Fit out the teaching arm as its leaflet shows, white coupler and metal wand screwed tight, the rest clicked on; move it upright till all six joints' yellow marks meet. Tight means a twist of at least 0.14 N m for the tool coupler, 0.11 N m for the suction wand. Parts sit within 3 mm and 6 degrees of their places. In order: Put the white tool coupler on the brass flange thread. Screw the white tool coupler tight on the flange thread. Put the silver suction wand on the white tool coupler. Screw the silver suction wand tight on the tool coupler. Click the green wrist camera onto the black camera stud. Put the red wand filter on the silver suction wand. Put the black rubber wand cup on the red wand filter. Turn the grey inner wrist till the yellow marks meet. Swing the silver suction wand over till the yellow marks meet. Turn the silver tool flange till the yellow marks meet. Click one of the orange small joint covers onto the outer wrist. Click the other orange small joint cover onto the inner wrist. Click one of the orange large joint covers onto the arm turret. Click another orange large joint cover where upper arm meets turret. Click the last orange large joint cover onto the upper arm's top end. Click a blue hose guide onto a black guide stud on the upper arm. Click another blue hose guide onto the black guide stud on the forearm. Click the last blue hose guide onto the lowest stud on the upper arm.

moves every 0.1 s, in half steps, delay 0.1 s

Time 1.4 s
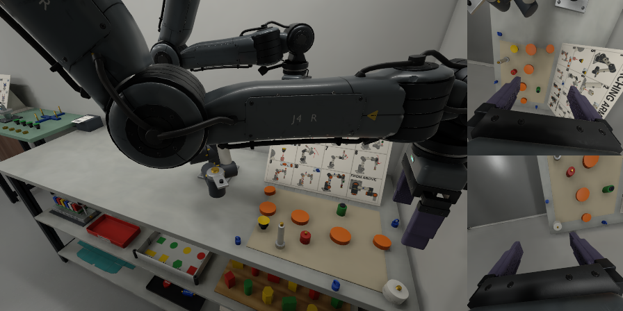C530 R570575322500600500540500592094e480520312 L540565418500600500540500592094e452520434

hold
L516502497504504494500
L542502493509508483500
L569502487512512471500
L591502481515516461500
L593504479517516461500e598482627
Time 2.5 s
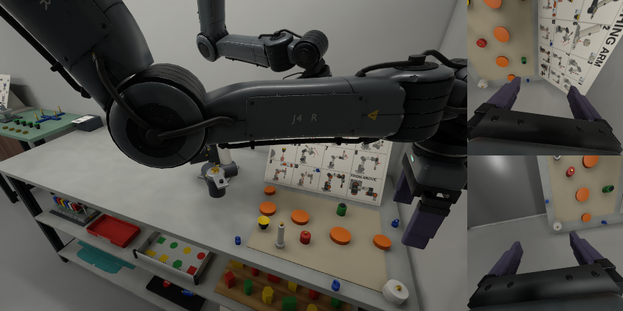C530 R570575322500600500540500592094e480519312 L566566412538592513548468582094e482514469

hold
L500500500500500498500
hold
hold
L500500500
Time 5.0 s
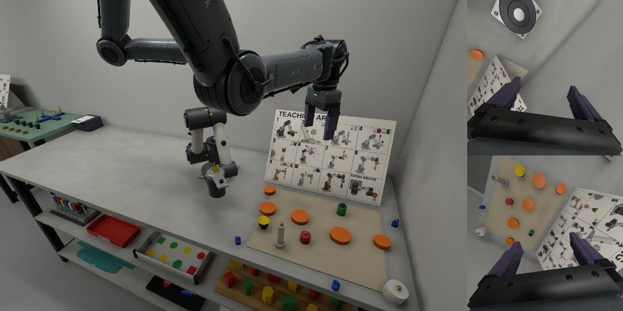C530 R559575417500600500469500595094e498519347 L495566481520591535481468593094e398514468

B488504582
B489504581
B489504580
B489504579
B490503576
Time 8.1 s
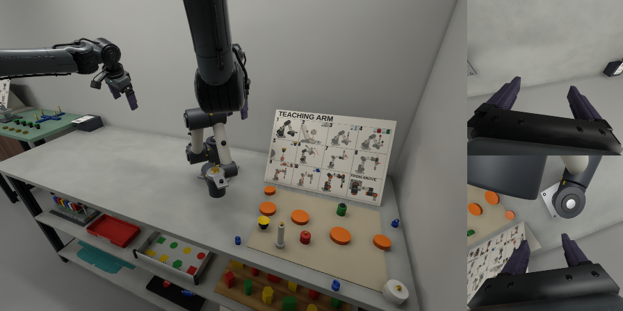C530 R503579458507600502428504569064e494528364 L386566481488591539420468551094e326514399

R579514428502526494500
R579512428502526494500
R579512428502526496500
R579514428502526496500
R577514426502526494500
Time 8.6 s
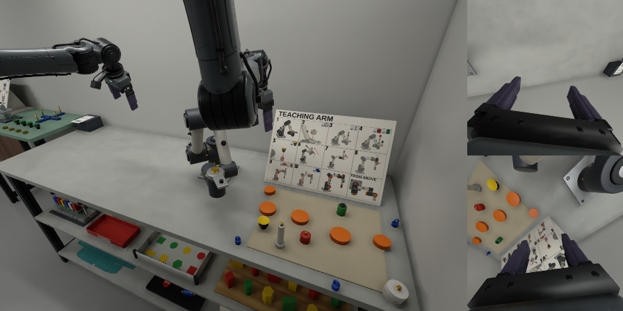C530 R525583437512599501448505585064e496529348 L386566481489591539420468551094e326514399

R575518424502526494500
R570522423502526494500
R562528419502524494500
R558532418502522494500
R554538416500522494500
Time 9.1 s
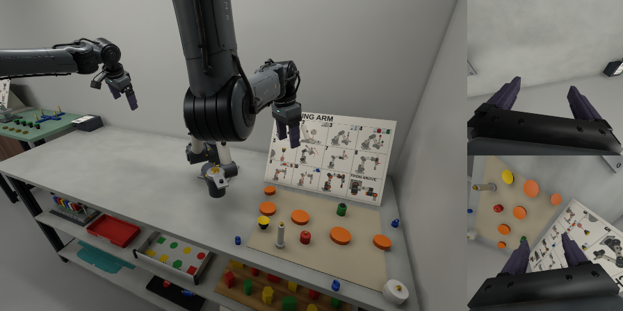C530 R543588418517599500468506595064e493528337 L386566481488591539420468551094e326514399

R550540414500522494500
R548542414502520496500
R546544412502520496500
R546542412502520494500
R548542412502520494500
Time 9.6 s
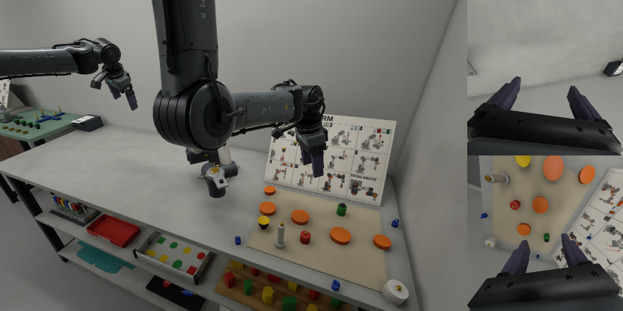C530 R556599394520598497488505599064e484527331 L386566481488591539420468551094e326514399

R548542414502520496500e488500501
R546542416502520496500e496500502
R548540414502522494500
R546542412502522496500
R546542412502520496500
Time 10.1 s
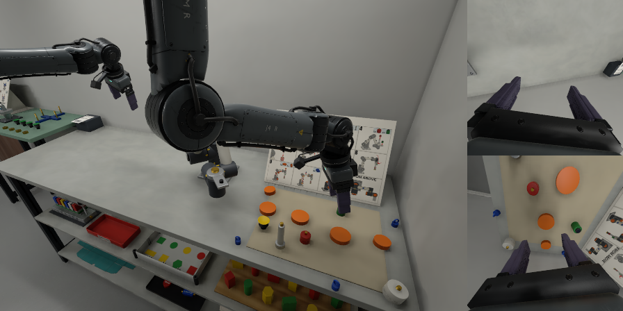C530 R571612367524597494510504599064e482527333 L386566481488591539420468551094e326514399

R548540414502520494500
R548540414502520494500
R546542412500520496500
R546540414500520496500
R544538419502520496500
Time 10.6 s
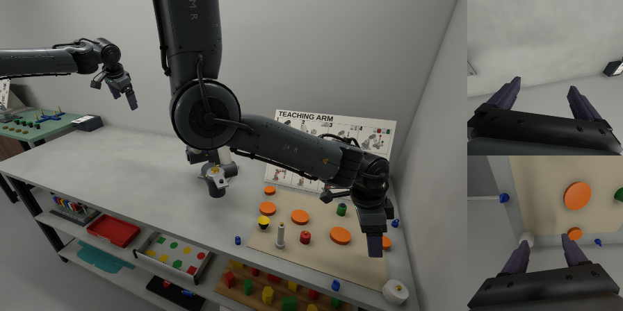C530 R583624343526596490529502596064e492528335 L386566481488591539420468551094e326514399

R535530435502516496500
R525520454500510498500
R512512473500506498500
R507506485500504498500
hold
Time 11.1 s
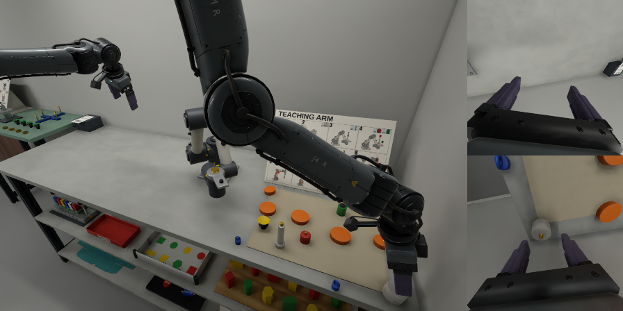C530 R590630329528595488540500592064e501527335 L386566481488591539420468551094e326514399

R502500500
hold
hold
R500500500
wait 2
R500522494504500496500
R501542492507502491500
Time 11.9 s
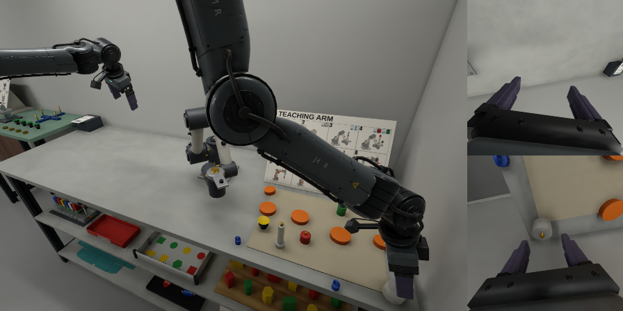C530 R591630329528595488540500592064e501527335 L386566481488591539420468551094e326514399

R504548494505502492500
R506542498
R506528500
R502516498
hold
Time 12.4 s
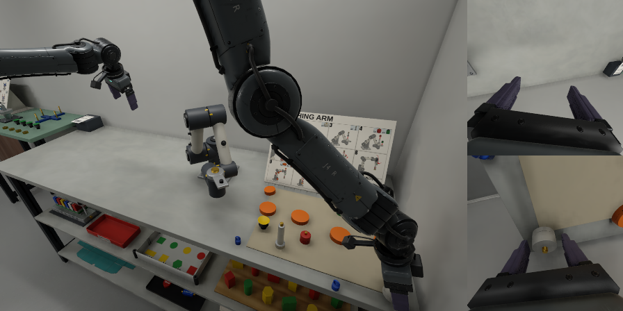C530 R592641328533594491541495591064e511525337 L386566481488591539420468551094e326514399

hold
hold
R502500500500500500460
R500500500500500500460
R500500500500500500460
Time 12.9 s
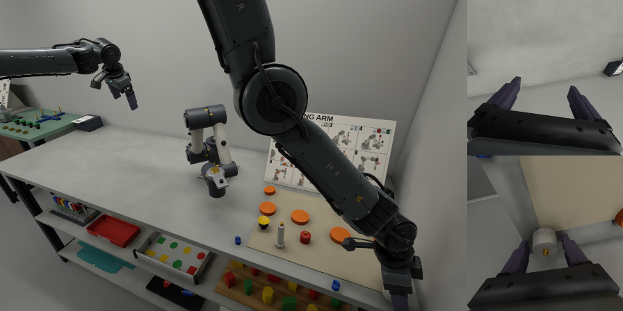C530 R592642328532594491541495591057e512524337 L386566481488591539420468551094e326514399

R500500500500500500460
R500500500500500500460
R500500500500500500490
R500500500500500500490
R500500500500500500490
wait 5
R496478502
R488452507500496500500
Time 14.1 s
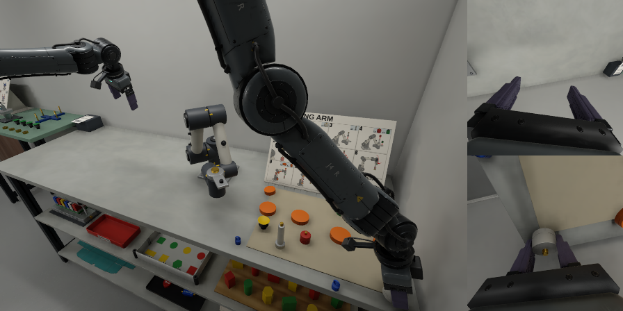C530 R592640328532594491541495591043e509525337 L386566481488591539420468551094e326514399

R467436516502482500500
R450428530502464498500
R433436545502444498500
R420450558504428498500
R414458562504422496500
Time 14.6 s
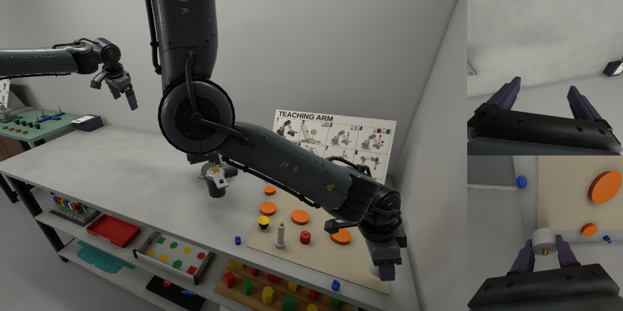C530 R577623338534594506502493600043e482525326 L386566481488591539420468551094e326514399

R412458563504420496500
R411458565504418498500
R411458565504418498500
R408458563504420498500
R406458561504420498500
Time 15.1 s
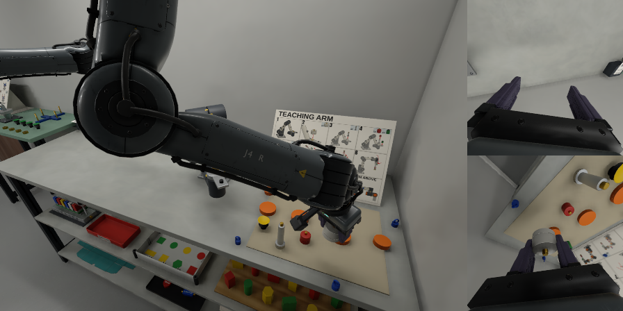C530 R553611355524592531433493574043e469518312 L386566481488591539420468551094e326514399

R408458561504420498500
R408456559504420498500
R406456559504420498500
R404458557504420498500
R404460555504422500500
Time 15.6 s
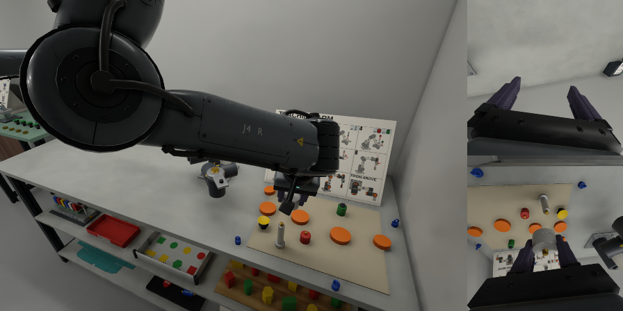C530 R528599371499591542400495508043e471511301 L386566481488591539420468551094e326514399

R404462553504428500500
R404466553504434498500
R402470551502440498500e521508507
R404472551502446498500e517514515
R406472551502450500500e517518519
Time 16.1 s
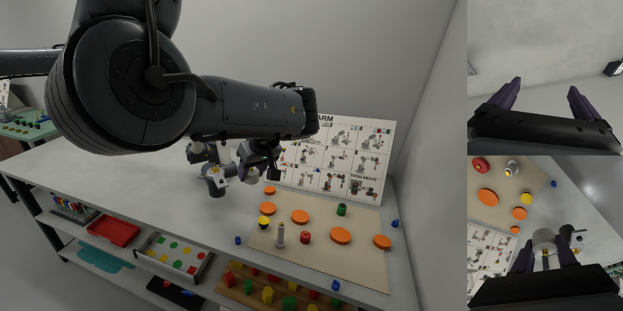C530 R502590386477590536413497450043e478511300 L386566481488591539420468551094e326514399

R405474547502454500500e518522527
R411478547502456498500e530520526
R432494535502468498500e542514519
R459510519500480500500e529510514
R482516507
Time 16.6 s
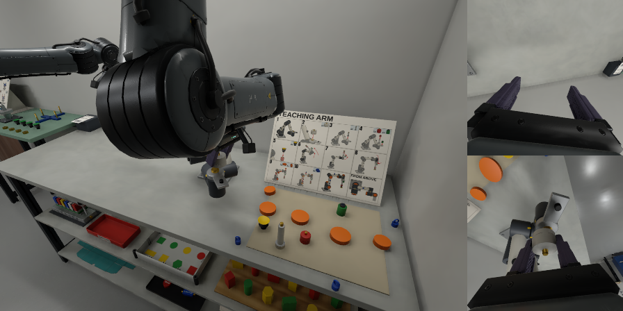C530 R482587396467590527435499424043e485516305 L386566481488591539420468551094e326514399

R494512504
R498508500
hold
hold
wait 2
R500502500502500502500
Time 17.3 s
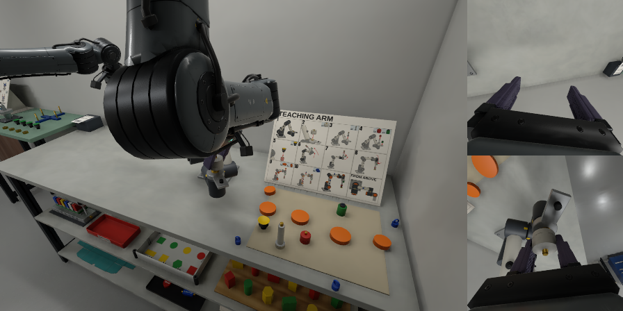C530 R481589397466590527435499424043e485516306 L386566481488591539420468551094e326514399

R498504500502500504500
R496506498502500506500
R496506500
R498508500502500502500
R498508500
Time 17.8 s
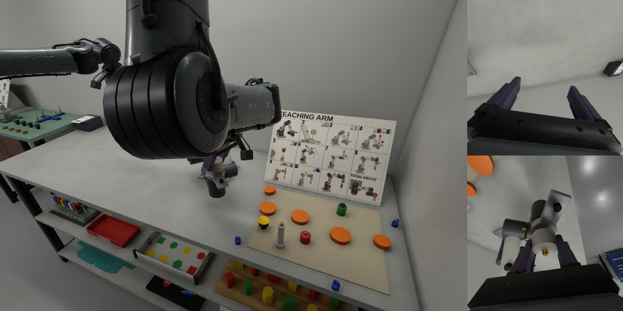C530 R480591397464589529435498424043e485516306 L386566481488591539420468551094e326514399

R500508500
R502508502
hold
hold
R500502500500500500515
hold
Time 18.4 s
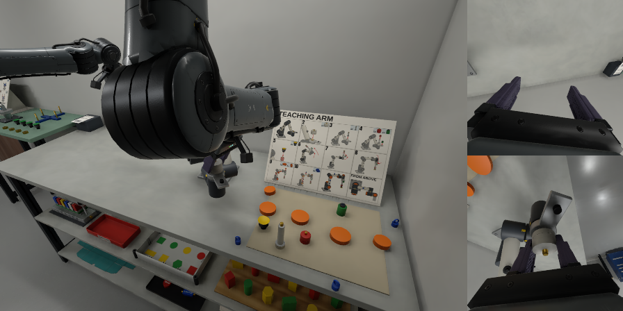C530 R480592397463588529435498424043e485516306 L386566481488591539420468551094e326514399

hold
R502500500
hold
hold
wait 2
R500502500493500492500
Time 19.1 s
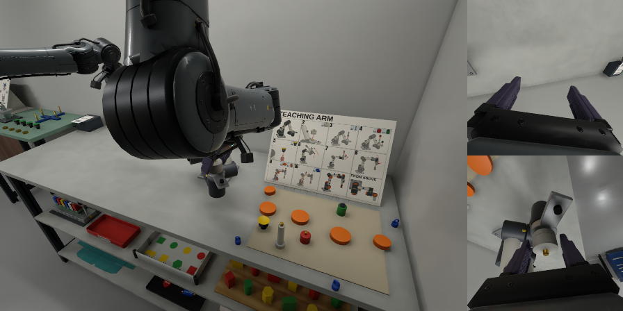C530 R480592397463588529435498424058e485516306 L386566481488591539420468551094e326514399

R500504498487500483500
R502506498482500477500
R504506496478500472500
R506506498476500470500
R506504496476500472500
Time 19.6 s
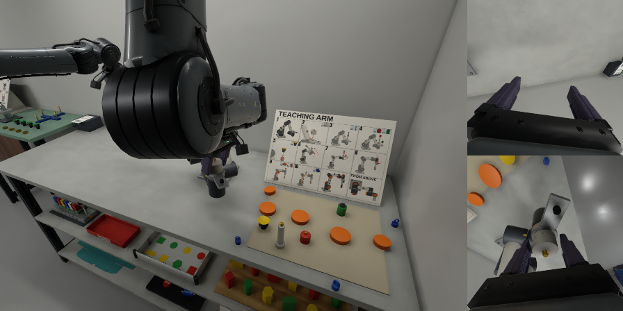C530 R481593396481597515435499424058e485517308 L386566481488591539420468551094e326514399

R506502496480498477500
R506502496487498483500
R502502500491500489500
R502500500
hold
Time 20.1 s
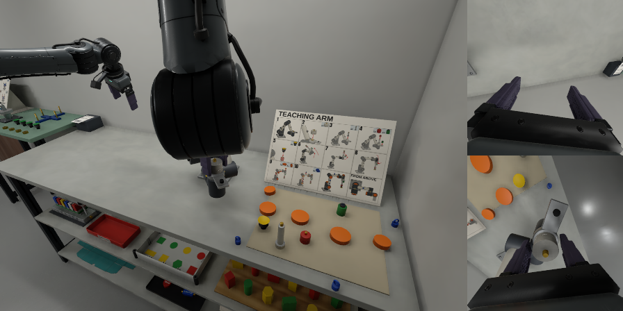C530 R482594396498600500435499424058e492519311 L386566481488591539420468551094e326514399

R500500500500500498500
hold
R500500500500500500500
hold
hold
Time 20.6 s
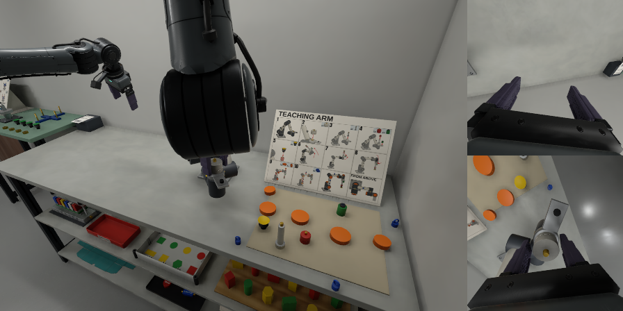C530 R482594395498600500435499424058e493519311 L386566481488591539420468551094e326514399

hold
hold
R498498498500500500460
R498498498500500500460
R500500498500500500460
hold
